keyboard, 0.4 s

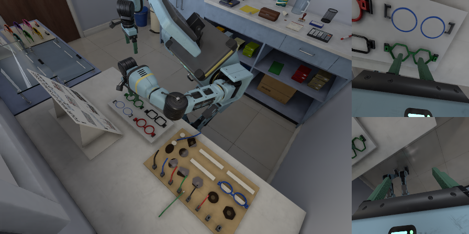R -228 589 961, 0 100 0, -52 0 86, 110. L -194 737 691, 2 100 0, -74 1 68, 40. Base. Camera 793, 5 80 60, 100 -6 0

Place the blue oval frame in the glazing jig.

L> d48 r25 s50
